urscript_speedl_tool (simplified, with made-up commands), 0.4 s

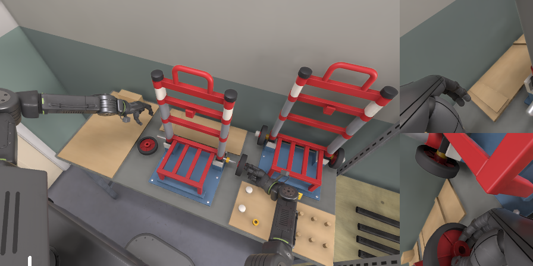R 189 816 387, -88 -8 47, 25 76 60, 19, tips 13 22 105, 19 54 105, 5 53 105, -8 36 47, -18 35 42. L -245 756 597, 19 98 -1, -60 11 -80, 51, tips 13 -7 104, 20 -71 106, 5 -72 105, -9 -34 55, -18 -33 50. Base. Camera 890, 0 83 56, 100 0 0

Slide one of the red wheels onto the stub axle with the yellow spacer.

right: speedl(in_tool([-0.001, 0.001, 0.002, 0.00, 0.00, 0.00]), a=5)
right: rq_move(241)
right: set_thumb([-0.002, 0.000, 0.000])
right: set_index([0.000, 0.000, 0.000])
right: set_middle([0.000, 0.000, 0.000])
right: set_ring([0.000, 0.000, 0.000])
right: set_little([0.000, 0.000, 0.000])
left: speedl(in_tool([0.000, 0.000, 0.000, 0.00, 0.00, 0.00]), a=5)
left: rq_move(93)
left: set_thumb([0.000, 0.000, 0.000])
left: set_index([0.000, 0.000, 0.000])
left: set_middle([0.000, 0.000, 0.000])
left: set_ring([0.000, 0.000, 0.000])
left: set_little([0.000, 0.000, 0.000])
set_base([0.000, 0.000, 0.000])
